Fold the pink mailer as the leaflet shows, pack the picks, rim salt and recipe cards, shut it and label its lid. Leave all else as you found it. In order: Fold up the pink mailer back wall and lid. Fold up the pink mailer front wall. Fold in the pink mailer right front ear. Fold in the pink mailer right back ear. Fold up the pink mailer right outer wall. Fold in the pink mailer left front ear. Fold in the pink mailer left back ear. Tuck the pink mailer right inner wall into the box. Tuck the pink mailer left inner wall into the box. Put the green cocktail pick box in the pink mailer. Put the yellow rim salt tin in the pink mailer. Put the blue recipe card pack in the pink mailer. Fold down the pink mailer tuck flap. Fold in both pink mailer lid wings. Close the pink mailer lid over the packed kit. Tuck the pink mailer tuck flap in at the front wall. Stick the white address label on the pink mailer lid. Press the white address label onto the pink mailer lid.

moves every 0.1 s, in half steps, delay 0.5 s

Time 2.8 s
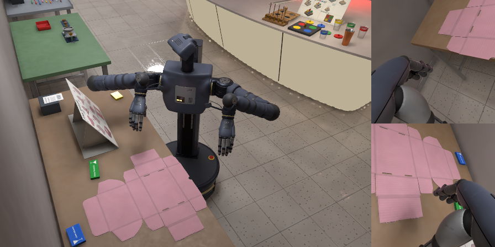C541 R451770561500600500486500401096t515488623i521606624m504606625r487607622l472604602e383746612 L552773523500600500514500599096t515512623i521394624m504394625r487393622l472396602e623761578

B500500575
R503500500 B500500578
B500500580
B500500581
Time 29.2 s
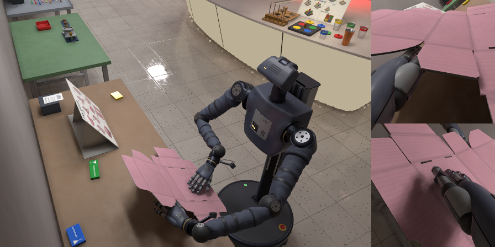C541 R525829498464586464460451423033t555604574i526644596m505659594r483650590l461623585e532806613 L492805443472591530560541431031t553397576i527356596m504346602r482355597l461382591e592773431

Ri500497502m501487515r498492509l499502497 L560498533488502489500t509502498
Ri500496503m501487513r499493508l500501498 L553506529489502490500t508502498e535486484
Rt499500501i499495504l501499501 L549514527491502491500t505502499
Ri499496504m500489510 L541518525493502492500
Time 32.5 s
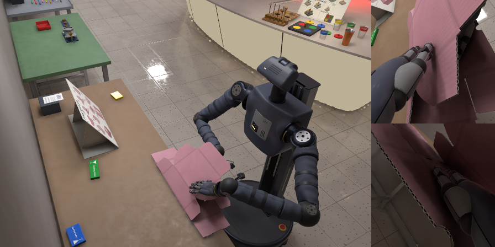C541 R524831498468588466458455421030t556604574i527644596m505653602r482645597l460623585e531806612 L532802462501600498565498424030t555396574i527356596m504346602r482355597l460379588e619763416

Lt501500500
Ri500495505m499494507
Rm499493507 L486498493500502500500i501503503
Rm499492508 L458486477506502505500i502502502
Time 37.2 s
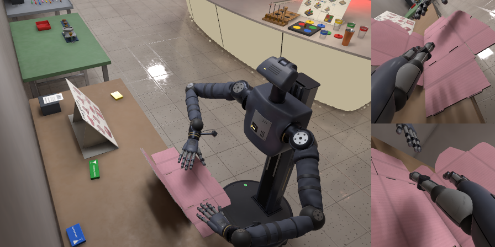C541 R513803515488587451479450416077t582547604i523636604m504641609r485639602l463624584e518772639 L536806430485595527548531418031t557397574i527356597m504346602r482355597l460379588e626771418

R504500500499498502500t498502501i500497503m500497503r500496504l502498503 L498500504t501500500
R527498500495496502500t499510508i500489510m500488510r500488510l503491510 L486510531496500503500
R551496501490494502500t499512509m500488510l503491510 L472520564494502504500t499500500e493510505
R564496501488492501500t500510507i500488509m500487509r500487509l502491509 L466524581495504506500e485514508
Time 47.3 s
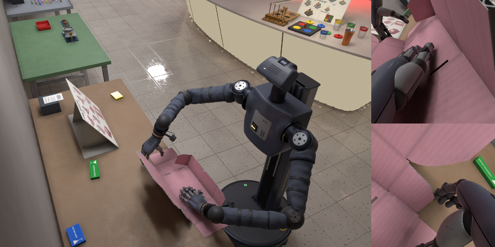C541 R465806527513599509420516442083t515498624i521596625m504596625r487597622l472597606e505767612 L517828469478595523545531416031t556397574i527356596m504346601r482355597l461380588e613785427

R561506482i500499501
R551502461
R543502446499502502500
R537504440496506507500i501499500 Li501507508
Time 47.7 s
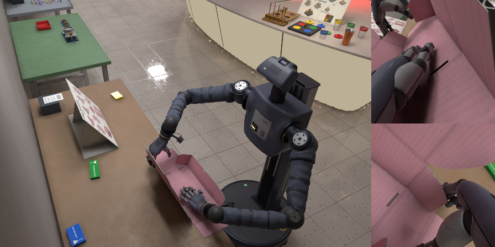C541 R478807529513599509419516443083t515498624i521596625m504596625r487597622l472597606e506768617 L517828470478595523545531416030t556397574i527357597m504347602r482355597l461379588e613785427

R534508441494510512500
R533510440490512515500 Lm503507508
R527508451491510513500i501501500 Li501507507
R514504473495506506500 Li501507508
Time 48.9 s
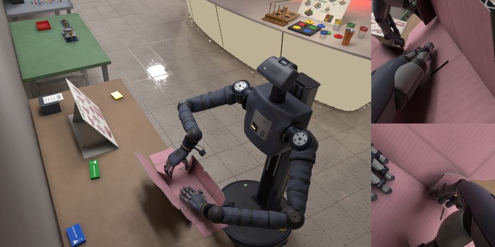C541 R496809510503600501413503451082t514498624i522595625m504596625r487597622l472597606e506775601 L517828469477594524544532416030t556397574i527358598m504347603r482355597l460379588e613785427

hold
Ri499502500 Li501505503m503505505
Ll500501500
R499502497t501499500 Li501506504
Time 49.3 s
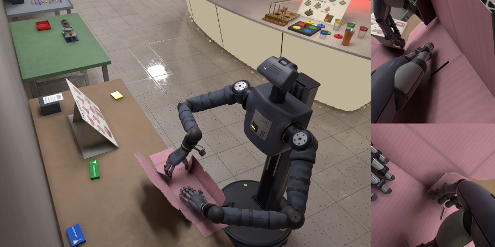C541 R496809510503600501413503451083t515498624i522596625m504596625r487597622l472597606e506775601 L517828470477594524544532416029t556397574i527358599m505348603r482355597l460379588e613785427

Li501507506
Ri500501500 Li501506506m503507508l499496495
R498502499
Re497492501
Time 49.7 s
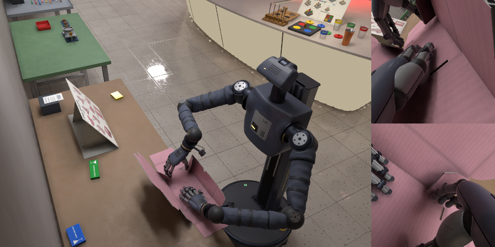C541 R496809510503600501413504451083t515498624i521596625m504596625r487597622l472597606e506775601 L517828470478595523545531416030t556397574i527357596m505346601r482355597l460379588e613785427

Ri500500499 Li501506507
Lm502507508
R500502500 Li501506507m502508508
Ri501500500 Li500507508
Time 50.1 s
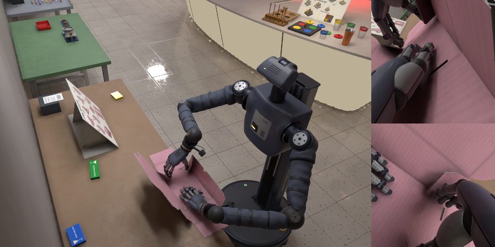C541 R496809510503600501413503451084t515497624i521597626m504596625r487597622l472597606e506775601 L517828469478595523545531416031t556397574i527357595m505346601r482355597l461380589e613785427

Li500508509
Li501507508
Rt500499500 Li501507508
Rt499500500 Li501506507
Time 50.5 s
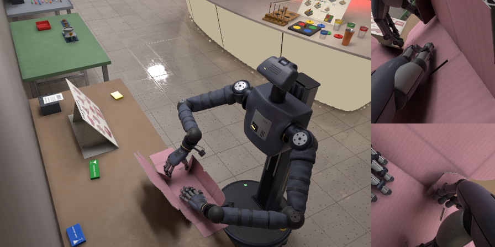C541 R496809510503600501413503451084t515497624i520596625m504596625r487597622l472597606e506774601 L517828469478595523545531416031t556397574i527357596m505346601r482355597l460380588e613785427

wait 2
Ri500501501 Lm502507508
Li501506506
hold
Rt501499500
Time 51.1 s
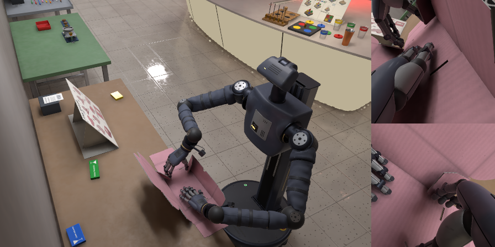C541 R496809510503600501413503451083t515498624i521595625m504596625r487597622l472597606e506774601 L517828469478595523544531416030t556397574i527357597m504347602r482355597l460379588e613785427

R491502518 Lm502506507
R476500546i500501499
R466496568 Li501506507m502506506
R461490577
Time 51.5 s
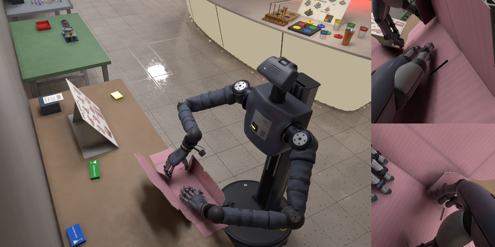C541 R496809510503600501413503451083t515498624i521596626m504596625r487597622l472597606e506774601 L517828469478595524544531416030t556397574i527357597m504346602r482355597l460379588e613785427

R460488578i500499500
R458484578i500499500 Lm502507507
R467486560
R484494528 Lm502508508
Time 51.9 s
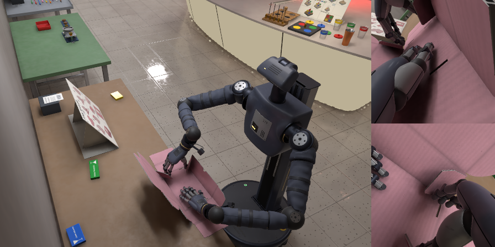C541 R493809516503600501413504451083t515498625i521596626m504596625r487597622l472597606e507773610 L517828469478595524544531416031t556397574i527356596m504346602r482355597l460379588e613785427

R496500504
R498500499502500501500 Li501507506
hold
Li501506506l500501500
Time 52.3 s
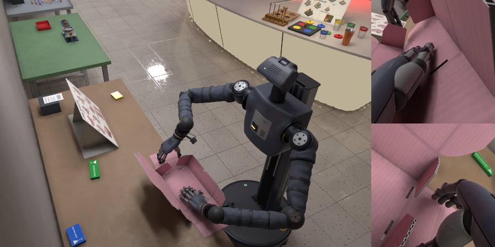C541 R484806533503600501413503451084t515497625i521596625m504596625r487597622l472597606e510769626 L517828469478595523544531416031t556397574i527356597m504346601r482355597l460379588e613785427

R500500500497492501500t500504500i500495500m500495500r500495500l500497501 Li501506506
R500498504495478502500e509486527 Li501507507m502507507
R501496512495468502500t500504500r500495500 Li501506507l499496495
R500494513493464501500t500502500i500498500l500498501 Li501507507
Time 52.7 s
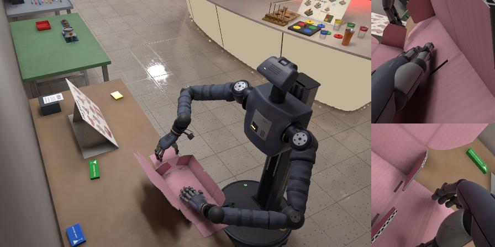C541 R483806535503600502413503451084t515497625i521596625m504596625r487597622l472597606e510768627 L517828469478595524544531416030t556397574i527357597m504347602r482355597l460379588e613785427

R503496513493464501500t500510500i500494500m500497500 Li501506507
R503496513492464503500t500502500i500498500m500499500
R503496515492464503500i500501500 Lm502507508
R503496517493464501500
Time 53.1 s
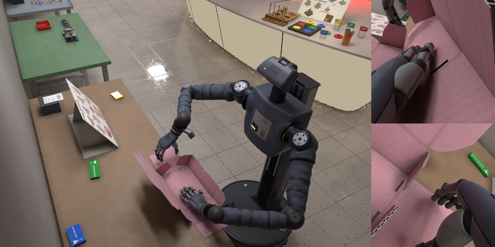C541 R483805535502600500417502445077t516500625i521592625m504592625r487593622l472594607e511767629 L517828469478595524544531416030t556397574i527357596m504347602r482355597l461382591e613785427

R503494517493464501500 Li501506506
R503494517492464503500t500499500
R503494520492464503500 Lm502507507
R504496518494464504500
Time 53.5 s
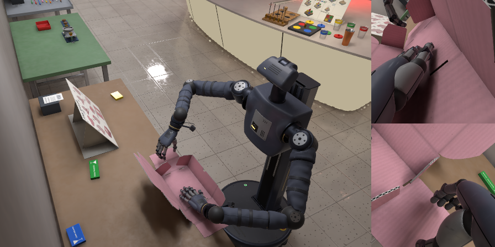C541 R484804538501600495438496422067t516506625i521587625m504590625r487591622l472593608e516763640 L517828469478595524544531416030t556397574i527356597m504347602r482355597l460380588e613785427

R504496518495464502500
R505496521493464501500
R504494522492464503500
R504496522492464503500
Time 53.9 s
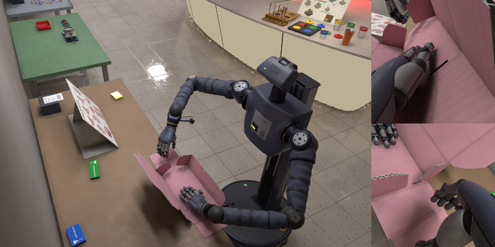C541 R485803542501599489461491408071t515504625i521590625m504590625r487591622l472592608e519761646 L517828469478595524544531416030t556397574i527356597m504346602r482355597l460380588e613785427

R504496522495464502500
R506496523495464502500 Li501506507
R505496525493462501500
R503498526493464501500
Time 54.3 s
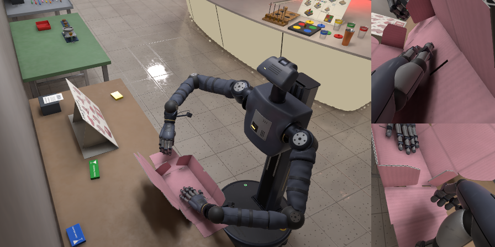C541 R487801546503599485487485402071t515504625i521590625m504590625r487591622l472592608e522760648 L517828469478595524544531416030t556397574i527356597m504346602r482355597l460379588e613785427

R503506524490464502500e497504496 Li501506506
R503516521487466498500e496508494 Li501507506m502508508
R499530520483470494500 L503514499
R497552514476476490500
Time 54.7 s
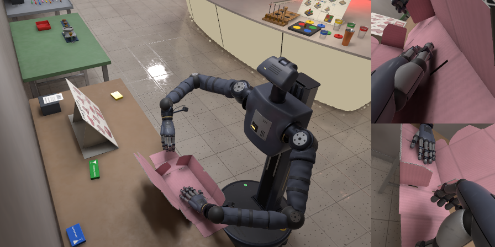C541 R488800551506598481514480403071t515504625i521590625m504590625r487591622l472592608e522761649 L517828469478595523544531416031t556397574i527356597m504346602r482355597l460379588e613785427

R499564506475480487500
R498564499476482486500 Li501506506l500498497
R501548485480486490500
R507528468491492495500 Lm502507507
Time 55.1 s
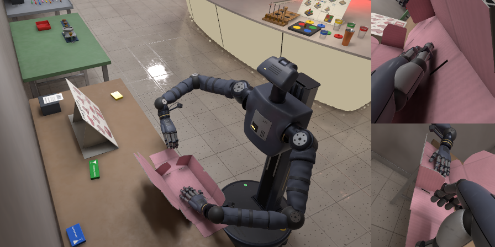C541 R489802556512596474538472412071t515504625i521590625m504590625r487591622l472592608e522763648 L517828469478595524544531416030t556397574i527357597m504347602r482355597l460379588e613785427

R509510469 Li501505506
R505502482500500500500 Li501505507
Li501506507
Rt499502500 Lm502507508
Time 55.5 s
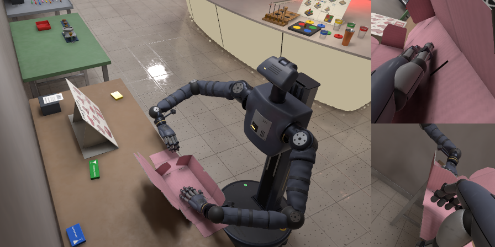C541 R489814557525588460546452425071t515504625i521590625m504590625r487591622l472592608e521773642 L517828470478595523544531416030t556397574i527357597m504347602r482355597l460379588e613785427

Rt498502500 Li501508508
R501488494t498503500 Li501506506
R504466488 Li501506507
R505446482t498504500
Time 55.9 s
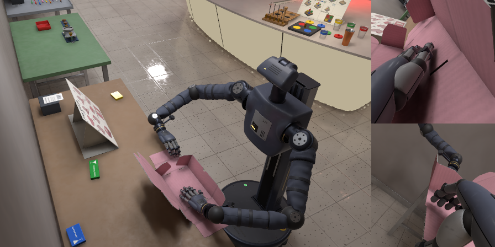C541 R491816552527587458547450428074t516501624i521590625m504590625r487591622l472592608e520775639 L517828469478595523544531416031t556397574i527356597m504347602r482355597l461379588e613785427

R502432479502502501500t498506500e491472504 Li501506506
R502426470505502503500t497507500e486470497 Li500508508
R506424461507502504500t497507501e482472491
R512426450509502505500 Li501506505m502506506
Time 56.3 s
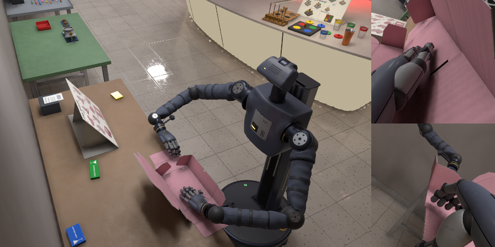C541 R491815552527587458547450428075t516501624i521590625m504590625r487591622l472592608e520775639 L517828469478595524544531416030t556397574i527357597m505347602r482355597l461379588e613785427

R515428445509504505500t497504501
R521436437510504507500
R526450426513504509500 Li501506507
R530464419517504511500t499501500 Li501505506
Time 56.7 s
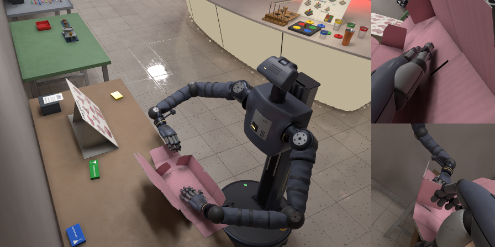C541 R492800547525588460547453426072t516503624i521590625m504590625r487591622l472592608e517768639 L517828469477595524544532416030t556397574i526357598m504347603r482355597l461379588e613785427

R532474415520506510500t499501500e465478437 Li501506506
R535486413520506510500e465474428 Li501506506
R536500411521506513500t500500499e467478418
R535512413521504513500e473480417 Li501506507
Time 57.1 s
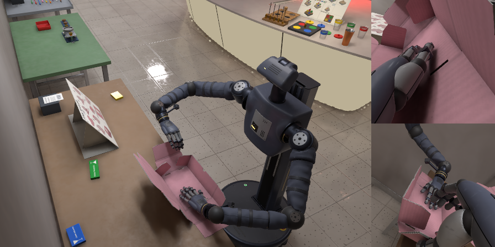C541 R496786535520592466547461421070t514505625i521590625m504590625r487591622l472592608e512764632 L517828469478595524544531416030t556397574i527357596m504347602r482355597l461379588e613785427

R534522421519502512500
R531528430519502512500t500501500
R531534435520502510500
R523528451514500507500t500503501 Ll500501500
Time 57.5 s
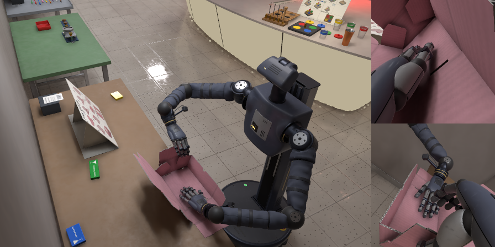C541 R503781517511597480546477414070t514505625i521590625m504590625r487591622l472592608e504759616 L517828469478595523544531416030t556397574i527357597m504347602r482355597l461379588e613785427

R511516474t500504501
Rt500505501 Ll500501500
Rt500506501 Ll499496495
R500502500
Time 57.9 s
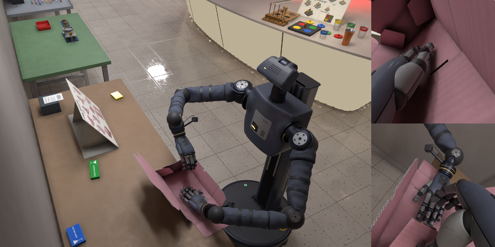C541 R510786502502600495546495411074t514501624i521590625m504590625r487591622l472592608e501756598 L517828469478595523544531416030t556397574i527357597m504347602r482355597l461379588e613785427

R501502498500500500500t500505500 Li502506506
Rt500505500
R498502499
R488490519496500498500t501505500
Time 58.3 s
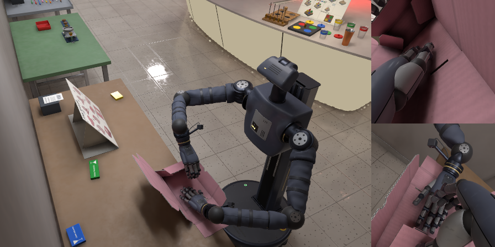C541 R512789497500600500546500411074t515501624i521590625m504590625r487591622l472592608e501756594 L517828469478595523544531416030t556397574i527356597m504347602r482355597l461382591e613785427

R469468552491500495500
R454458578489500495500e506494581 Lm503507507
R450464589490500493500t501500500e511492589
R449474591490500493500t500499500e517496587
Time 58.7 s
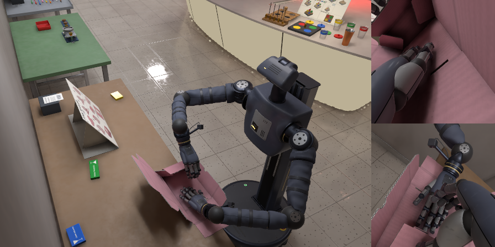C541 R512789497500600500546500411072t514503624i521590625m504590625r487591622l472592608e501756594 L517828469478595524544531416030t556397574i527357597m504347602r482355597l461380588e613785427

R447480592489500495500t500498500
R448476590489500495500t500497500
R449464586492500494500t500497500
R463466564496500496500 Li501506506
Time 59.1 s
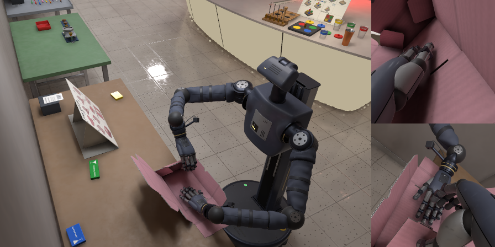C541 R506782509502600494546494411068t515507624i521590625m504590625r487591622l472592608e502755610 L517828469478595523544531416030t556397574i527356597m504347602r482355597l461380588e613785427

R483482529
hold
hold
Lm502506507
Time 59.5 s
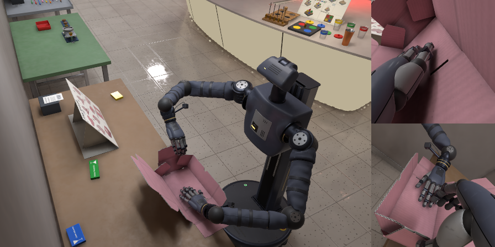C541 R495777528507599486545484412070t515505624i521590625m504590625r487591622l472592608e506755626 L517828469478595524545531416030t556397574i527357597m505347602r482355597l461379588e613785427

hold
R506504496500508500500t500492500i500508500m500508500r500508500l500506497
R520510492503522499500t500484498i500516499m500517500r500515500l500512494
R530516489505534498500t500484498i500516498m500517499r500516499l500513493 Li501506507m502506506
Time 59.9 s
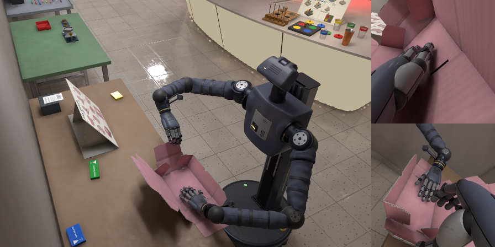C541 R492773534508598484545482412072t515504624i521590625m504590625r487591622l472592608e507754628 L517828469478595524545531416030t556397574i527357597m505347602r482355597l461379588e613785427

R532516485505538498500
R533516483505538498500e510488521
R531514482505536498500e506488514 Lm502506507
R531514482505536498500r500501500e502488505
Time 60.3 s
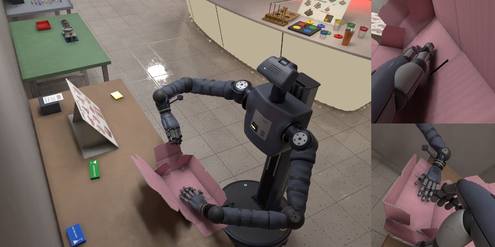C541 R493773534507599484541483410080t515499625i521595625m504594625r487595622l472595607e508754630 L517828469478595524544531416031t556397574i527357596m505346602r482355597l461379588e613785427

R533516479505538498500 Li501506506m502507507
R532516476505538498500
R532514476505538498500
R531514475505538498500
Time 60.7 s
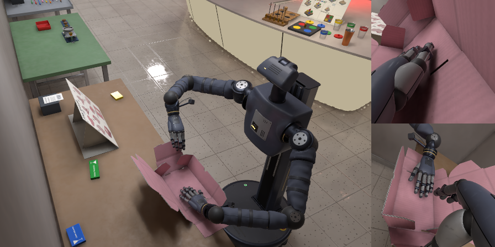C541 R500777531504599487515487402096t515486622i521606624m504608624r487608621l472606601e510752634 L517828469478595523544531416030t556397574i527356597m504346602r482355597l461379588e613785427

R531516473505538498500 Ll500501500
R530516472506536496500
R529516470505536498500
R529516470505538498500 Ll499496495
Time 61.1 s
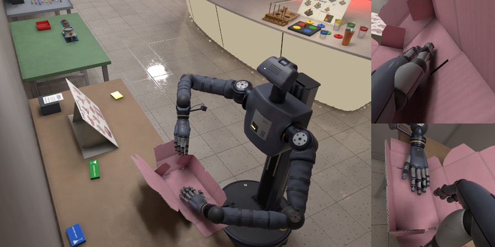C541 R507780526502600491487491401096t515486622i521606624m504608624r487609621l472606601e509751632 L517828469478595524544531416030t556397574i527357597m504347602r482355597l461379588e613785427

R527516469505538498500
R526514466505538498500 Lm502506507
R526516466507538499500
R524520465507536499500
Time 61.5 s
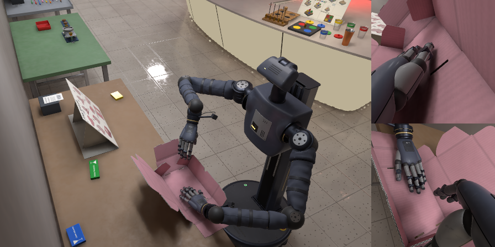C541 R514783521502600494460496408096t515486622i521606624m504608624r487609621l472606601e505752622 L517828469478595523544531416030t556397574i527356597m504347602r482355597l461382591e613785427

R523524464505536498500e496502411
R519538467505530498500 Lm502506506
R511560474503516499500 Li500507507
R504574484501506498500
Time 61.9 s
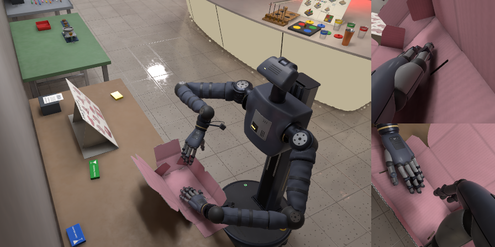C541 R520786514502600498436499423096t515486622i521606624m504608624r487609621l472606601e501753604 L517828469478595523544531416030t556397574i527356597m504346602r482355597l461380589e613785427

R497574492 Lm502507507
R496566494500500500500 Li501507507
R496556496e504522504
R497544496
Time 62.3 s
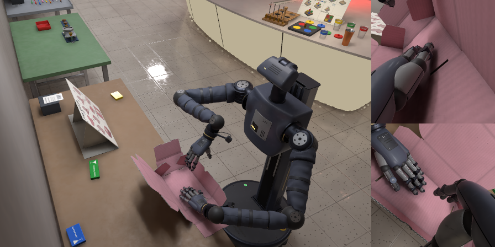C541 R525793507502600502420503441096t515486622i521606624m504608624r487609621l472606601e501756589 L517828469478595523544531416031t556397574i527356596m504346602r482355597l461380588e613785427

R498534499
R499522502 Li501507507
R499512502
Li501507508
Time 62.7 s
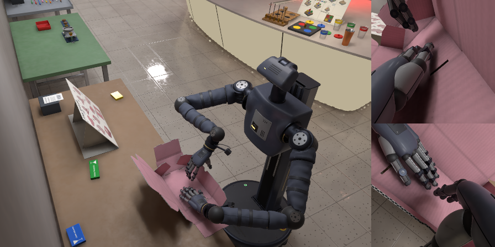C541 R525808505503600502419504442096t515486622i521606624m504608624r487609621l472606601e502764589 L517828469478595523544531416030t556397574i526357597m504347602r482355597l461379588e613785427

Rm499500501 Lm503506507
Li502506507
L504500497
L504474497
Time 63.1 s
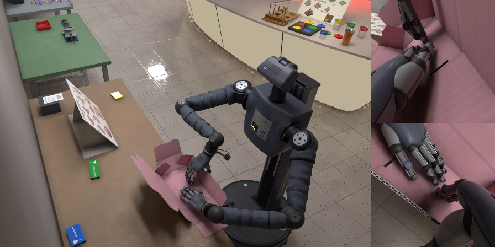C541 R524813505502600501419502442096t515486622i521606624m504608623r487609621l472606601e503766589 L517828469478595523545531416030t556397574i526357597m504347602r482355597l461379588e613785427

R496510504502494496500 L513450487490498493500m503505505
R495510511504482497500m500501501 L530434468491494491500i500501500m501501500
R493508514504474496500 L543430455492490489500i499496496m498495495
R490508515504470496500m500502501 L550434449493488487500i499494494m498494494
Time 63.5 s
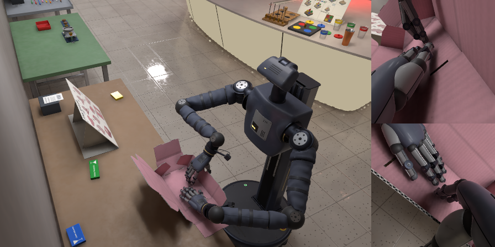C541 R524814505501600501419501442096t515486622i521606624m504608624r487609621l472606601e503766589 L517828469478595523545531416030t556397574i526357597m504347602r482355597l461379588e613785427

R488510514503470495500 L553436448494484486500i499495495
R488510514503470495500m500502501 L554438451494480486500m499499498
R488510514504470496500 L549440460496476487500i500499498e554448478
R488510514504470497500 L541448476496470489500i500500499
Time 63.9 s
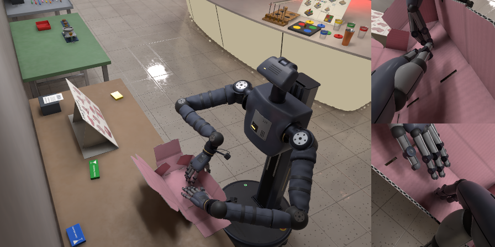C541 R524814506500600501424501435096t515486622i521606624m504608624r487609621l472606601e502765594 L522817465482597518548525416025t556397574i528362603m507352608r482355597l461379588e619777421

R487510512504470497500m500501501e500480531 L535456489497466492500l500501500
R487510512504470496500 L531462496496466494500
R487510509504470496500t500500499 L527462500496466496500l500498497
R487510509504470496500 L523464503496466496500l499496495
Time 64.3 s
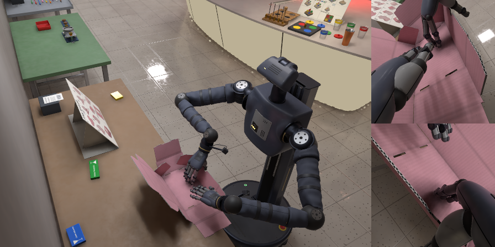C541 R521813509500600501440501420096t515486622i521606624m504608624r487609621l472606601e502762603 L534803454489599511561515423030t556397574i527357597m505347603r482355597l461379588e630766416

R485510508504470496500t500499499 L516472504497474496500
R485510508504470496500m502500501
R485510508504470496500 L501500498501498498500
R486510506505470498500m502499501
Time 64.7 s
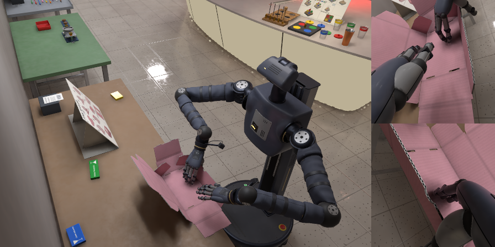C541 R519813511500600501459501409096t515486622i521606624m503609624r487609621l472606601e502759610 L542793452492600506579510440030t556397574i527357596m504347602r482355597l461382591e640759414

R486510506505470498500t499500500
R487510504504468497500 L498500499500500500500
R489510504504474497500m502498500
R494510504m503497500 L497502501
